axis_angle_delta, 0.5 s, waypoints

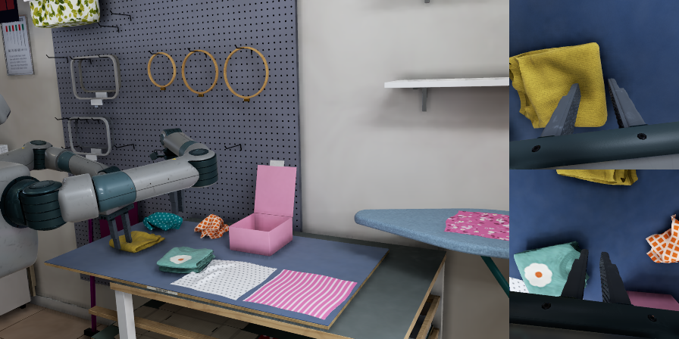R 645 -202 172, 0 0 -100, 100 -4 0, 20. L 563 4 43, 12 0 -99, -99 6 -12, 46. Base. Camera -734 -1326 657, 85 49 -20, 49 -87 -4

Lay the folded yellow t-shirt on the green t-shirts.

right position: 0.0 0.0 -0.1
left position: 0.0 0.0 -0.4
base: 0.0 0.0 0.0
